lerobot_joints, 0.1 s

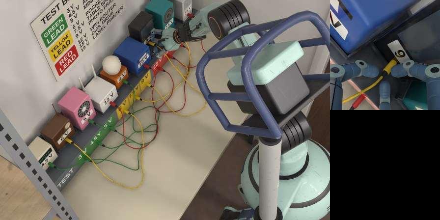R joints 28 44 95 -73 -30 118, 640 -227 109, 74 10 -66, 35 -91 25, 23, tips 0 -19 132, 17 10 133, -17 9 132. Torso joints 287. Base. Camera -158 716 1541, 34 -41 -84, -83 -55 -7
{"j1.pos": 27.8, "j2.pos": 44.4, "j3.pos": 95.3, "j4.pos": -72.5, "j5.pos": -29.7, "j6.pos": 118.1, "grip.pos": 16, "thumb_x.pos": 0.0, "thumb_y.pos": -19.4, "thumb_z.pos": 132.5, "index_x.pos": 16.6, "index_y.pos": 9.7, "index_z.pos": 132.8, "middle_x.pos": -16.7, "middle_y.pos": 9.5, "middle_z.pos": 132.5, "t1.pos": 287.0, "forward.pos": 0.0, "left.pos": 0.0, "turn_left.pos": 0.0}

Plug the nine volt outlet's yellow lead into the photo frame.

{"j1.pos": 28.0, "j2.pos": 43.3, "j3.pos": 96.5, "j4.pos": -72.6, "j5.pos": -29.9, "j6.pos": 118.1, "grip.pos": 16, "thumb_x.pos": 0.0, "thumb_y.pos": -19.5, "thumb_z.pos": 132.5, "index_x.pos": 16.1, "index_y.pos": 9.7, "index_z.pos": 133.2, "middle_x.pos": -16.9, "middle_y.pos": 9.5, "middle_z.pos": 132.4, "t1.pos": 287.0, "forward.pos": 0.0, "left.pos": -0.2, "turn_left.pos": 0.0}
